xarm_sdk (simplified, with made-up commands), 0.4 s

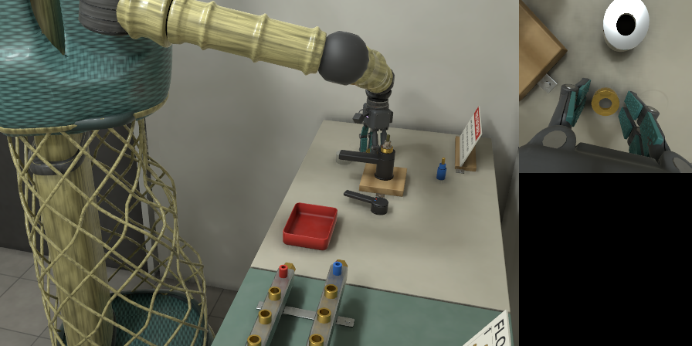R 785 12 18, 0 0 -100, -14 99 0, 60. Base. Camera 203 -1614 842, 12 87 -47, 99 -14 0
arm.set_servo_cartesian([785.1, 12.1, 18.2, -180.0, -0.1, -171.8])
arm.set_gripper_position(455)
base.move(0.0, 0.0, 0.0)

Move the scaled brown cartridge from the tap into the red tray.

arm.set_servo_cartesian([785.0, 8.8, 58.1, -179.9, -0.1, -174.3])
arm.set_gripper_position(456)
